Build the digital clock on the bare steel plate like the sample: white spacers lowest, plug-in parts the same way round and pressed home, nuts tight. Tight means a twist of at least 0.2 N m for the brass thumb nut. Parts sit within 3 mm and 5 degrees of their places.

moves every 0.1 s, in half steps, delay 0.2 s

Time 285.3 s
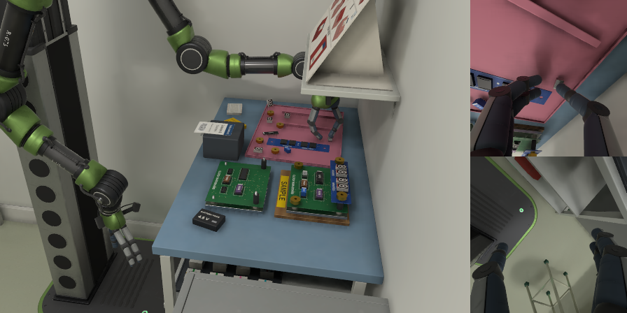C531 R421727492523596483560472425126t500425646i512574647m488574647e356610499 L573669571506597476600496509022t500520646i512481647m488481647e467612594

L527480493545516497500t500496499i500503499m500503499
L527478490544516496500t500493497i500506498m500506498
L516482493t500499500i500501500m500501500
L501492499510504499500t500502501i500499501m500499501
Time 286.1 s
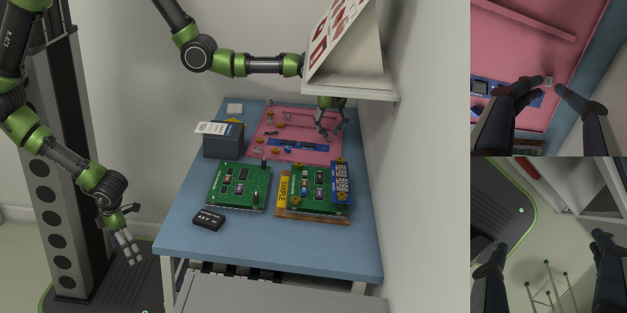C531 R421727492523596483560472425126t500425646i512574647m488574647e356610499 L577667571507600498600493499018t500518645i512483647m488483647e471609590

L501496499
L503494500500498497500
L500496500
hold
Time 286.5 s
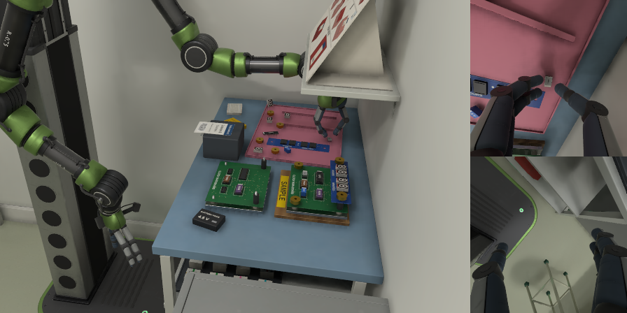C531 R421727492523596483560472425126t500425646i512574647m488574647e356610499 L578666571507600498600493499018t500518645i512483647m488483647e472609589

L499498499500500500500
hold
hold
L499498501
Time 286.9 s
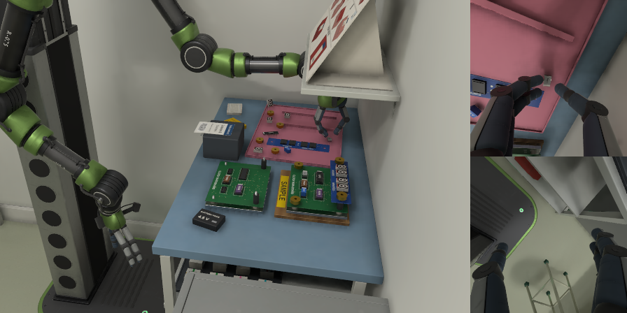C531 R421727492523596483560472425126t500425646i512574647m488574647e356610499 L578666571508600498600492500018t500518645i512483647m488483647e472609589

hold
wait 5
L499514499503506508500
L499526499506510514500
L499530499506510514500
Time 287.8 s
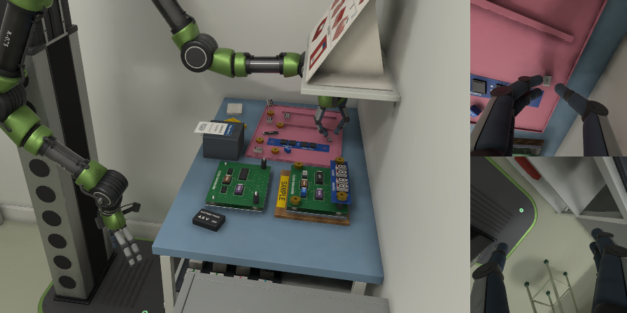C531 R421727492523596483560472425126t500425646i512574647m488574647e356610499 L578666571507600498600493500018t500518645i512483647m488483647e472609589

L499526501503506508500
L499516501
hold
L497500500
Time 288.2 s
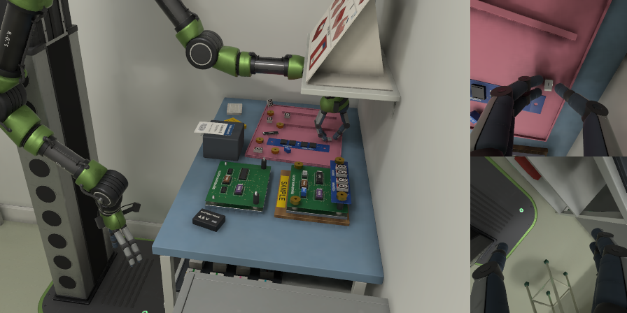C531 R422727492523596483560472425126t500425646i512574647m488574647e356610499 L578671571500600500600500495018t500518645i512483647m488483647e476606589

hold
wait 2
Lt500495500i500505500m500505500
hold
Lt500495500i500506500m500505500
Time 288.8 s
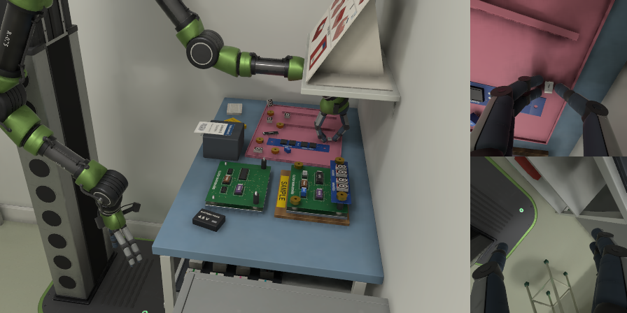C531 R421727492523596483560472425126t500425646i512574647m488574647e356610499 L578672571500600500600500495018t500518645i512483647m488483647e476606589

Lt500495500i500506500m500505500
Lt500498499i500502499m500501499
Lt500495497i500504498m500503498
Lt500492496i500506497m500506497
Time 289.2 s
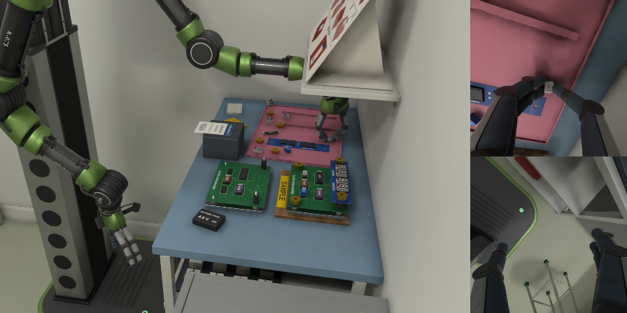C531 R421727492523596483560472425126t500425646i512574647m488574647e356610499 L578672571500600500600500495010t500514646i512488648m488487647e476606589

Lt500491496i500507497
Lt500492497
hold
hold
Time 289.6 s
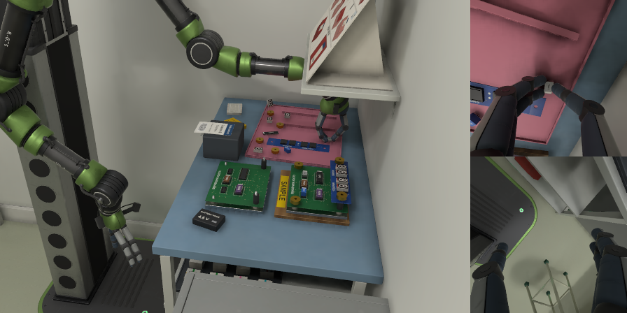C531 R421727492523596483560472425126t500425646i512574647m488574647e356610499 L578672571500600500600500495008t500513645i512488647m488487646e476606589

L484486504500492497500
L463474508497478494500
L421470514497446494500
L385472515497416494500
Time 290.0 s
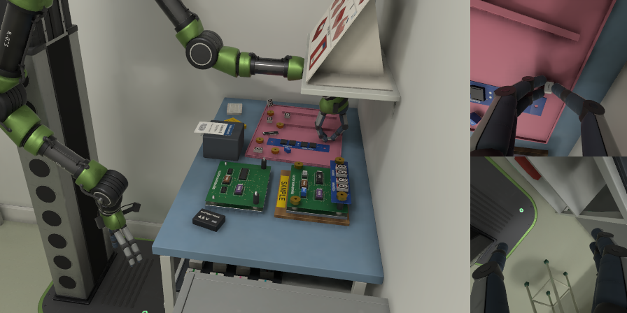C531 R422727492523596483560472425126t500425646i512574647m488574647e356610499 L575669572502600499600498502008t500513645i512488647m488487646e473608589

L367478505499392499500
L370480491500380503500
L380486476500374506500
L387490469500374506500
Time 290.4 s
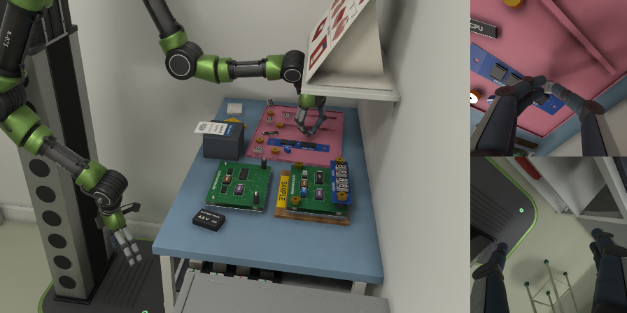C531 R421727492524596483560472425126t500425646i512574647m488574647e356610499 L553666572503600499581498559008t500513645i512488647m488487646e457617589

L397494467501384504500
L405494470500396503500
L424496477500418503500
L443496483500438503500
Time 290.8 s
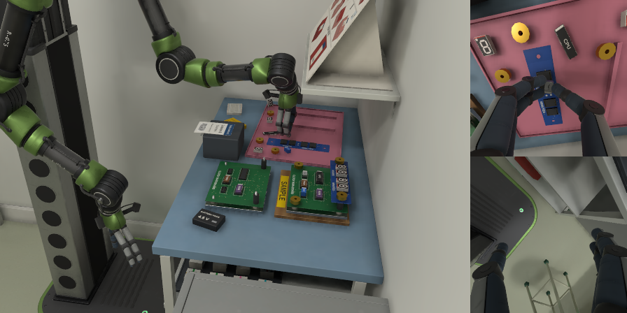C531 R421727492523596483560472425126t500425646i512574647m488574647e356610499 L536665566502600500528500596008t500513645i512488647m488487646e453618586

L466498489500464503500
hold
hold
hold
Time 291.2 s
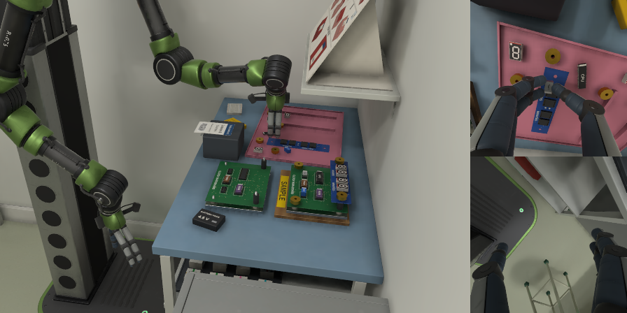C531 R421727492523596483560472425126t500425646i512574647m488574647e356610499 L531665565501600500507500600008t500513645i512488647m488487646e452618585

hold
R499496501 L499496501
R499488501e500488500 L499488501e500488500
R499476501e501476501 L499474501e500476500
R500462500e501460501 L499460501e500460500
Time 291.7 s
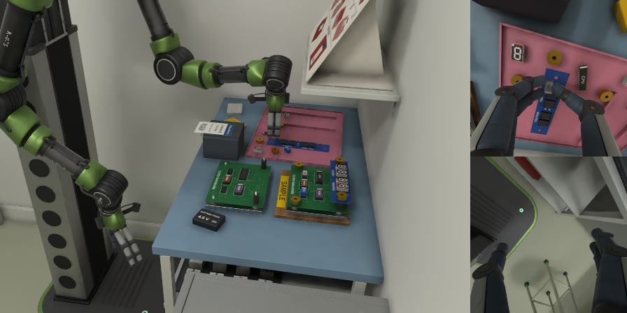C531 R421726492523596483560472425126t500425646i512574647m488574647e356610498 L531664565501600500507500600008t500513645i512488647m488487646e452617585

R500448500e499452501 L499448501e500452500
R500436500e493444501 L499436501e501448499
R497438500e494444503 L497438500e501448499
R497442500e496446501 L497442500e501448499
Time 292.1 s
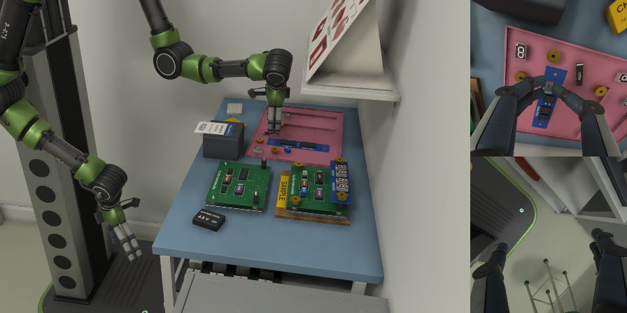C531 R422718492523596483560472425126t500425646i512574647m488574647e355603499 L531656565501600500507500600008t500513645i512488647m488487646e452610585

R497448500e500448500 L497448500e500448500
R499446501e500448500 L499446501e500448500
R499450501e501448499 L499448501e500448500
R499448501e500448500 L499446501e500448500
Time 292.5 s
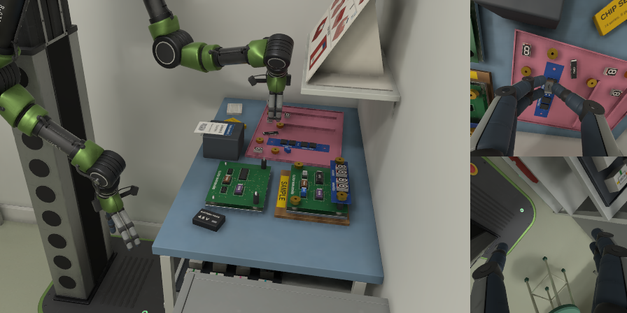C531 R421709492523596483560472425126t500425646i512574647m488574647e355593499 L531647565501600500507500600008t500513645i512488647m488487646e452601584

R499448501e500448500 L497446500e500448500
R500448500e501448501 L497448500e500448500
R497446500e500448500 L497446500e500448500
R499448499e500448500 L499448501e500448500
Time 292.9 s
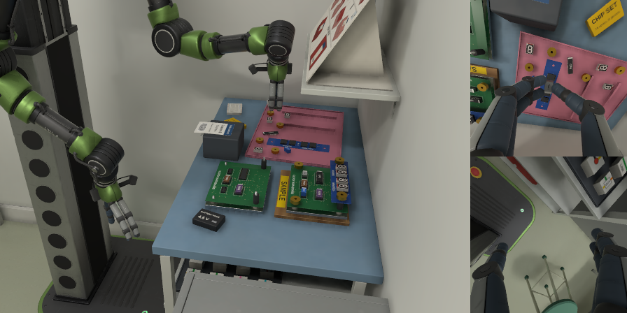C531 R421700492523596483560472425126t500425646i512574647m488574647e355585499 L531638564501600500507500600008t500513645i512488647m488487646e452593584

R499448501e500448500 L499448501e500448500
R499450501e501448499 L499450501e500448500
R499448501e500448500 L499446501e500446500
R499446501e500448500 L497446500e500446500
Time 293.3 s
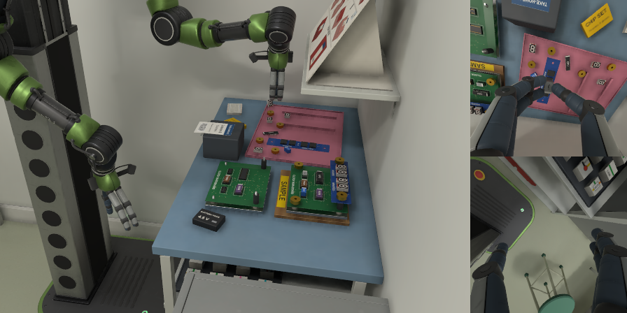C531 R421691492523596483560472425126t500425646i512574647m488574647e355576499 L531629565501600500507500600008t500513645i512488647m488487646e452584585

R499452501e503448500 L497450500e500446500
R499462501e507454499 L497462500e499450501
R497478500e508470500 L499478501e499466501
L499490501
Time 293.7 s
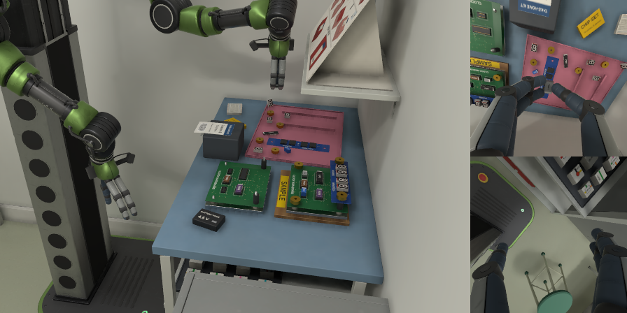C531 R421683492523596483560472425126t500425646i512574647m488574647e355567499 L531621564501600500507500600008t500513645i512488647m488487646e452575584

R500496500
hold
hold
hold
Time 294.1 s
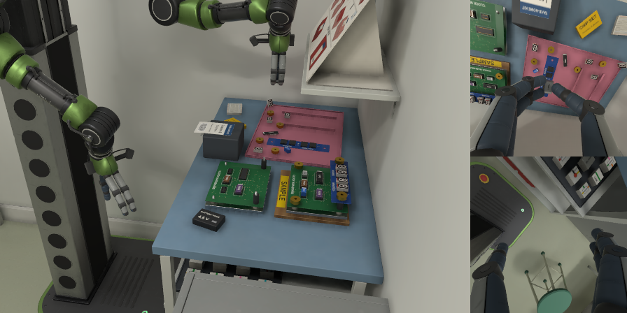C531 R421682492523596483560472425126t500425646i512574647m488574647e356565499 L531620565501600500507500600008t500513645i512488647m488487646e452573585

hold
Lt500493498i500507497m500507498 B500496500
B500485500
B500470500
B500457499
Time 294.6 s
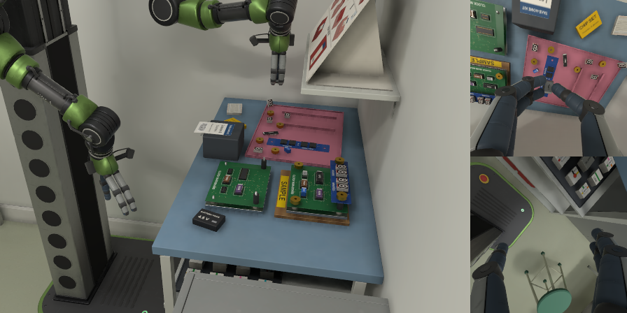C531 R421681491523596483560472425126t500425646i512574647m488574647e355565496 L531620564501600500507500600008t500513645i512488647m488487646e452573582

B500448499
B499444499
B499445500
B500451500
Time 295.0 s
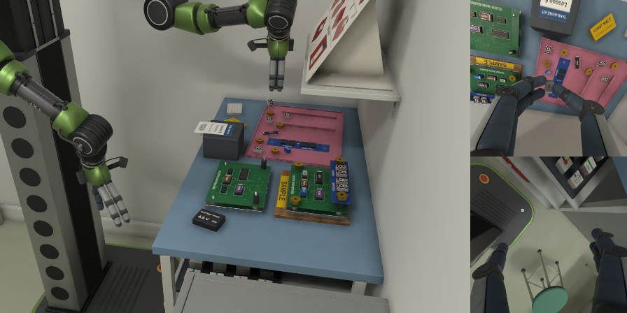C531 R419682473523596483560472425126t500425646i512574647m488574647e352565478 L528620545501600500507500600008t500514645i512488646m488488646e449573562

B500461500
B500474500
hold
hold
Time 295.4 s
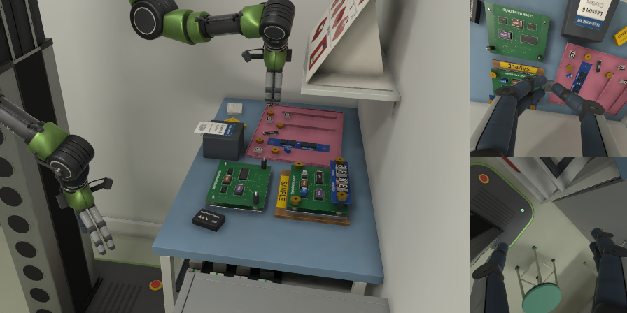C531 R415682452523596484560472425126t500425646i512574647m488574647e349565459 L525620524501600500507500600008t500514645i512488646m488488646e446573546

hold
L497522503499494499500 B500499500
L492548491499486499500
L486586480499470499500
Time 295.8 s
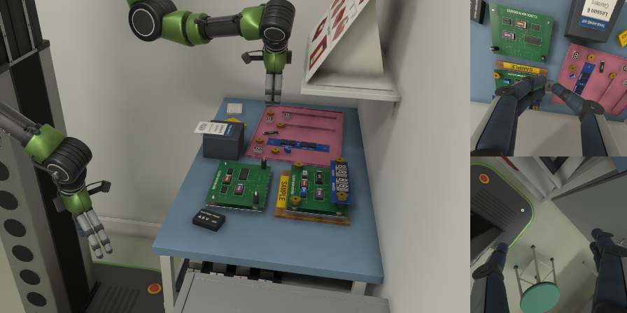C531 R415681454523596483560472425126t500425646i512574647m488574647e349565459 L525621526501600499507501600008t500514645i512488646m488488646e446573546

L477612474499454499500
L470628473499436499500
L462630476497422500500
L453618476497408500500
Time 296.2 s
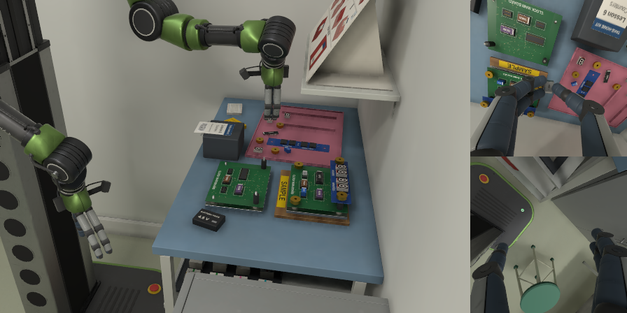C531 R415682452523596483560472425126t500425646i512574647m488574647e349565459 L523635522502600499489501599008t500514645i512488646m488488646e448572544

L445604476497398500500
L435582474497392500500
L428564479499392501500
L425542484499400501500
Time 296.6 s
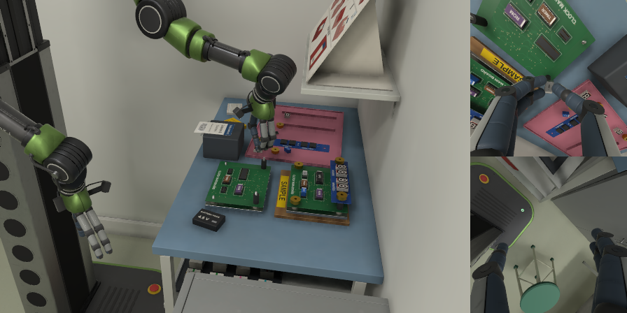C531 R415682453523596483560472425126t500425646i512574647m488574647e349565459 L514657517502600499433502575008t500514645i512488646m488488646e452569541

L425528493500412503500
L434518498500430503500
L446514503500448503500
L467508501500470503500
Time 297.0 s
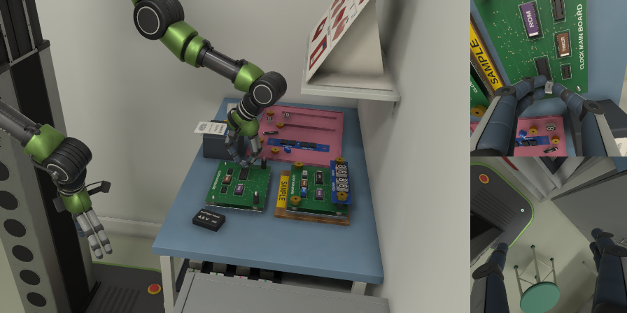C531 R415682453523596483560472425126t500425646i512574647m488574647e349565459 L501663515502600500405502530008t500514645i512488646m488488646e446572545

hold
hold
hold
L497498497499500501500
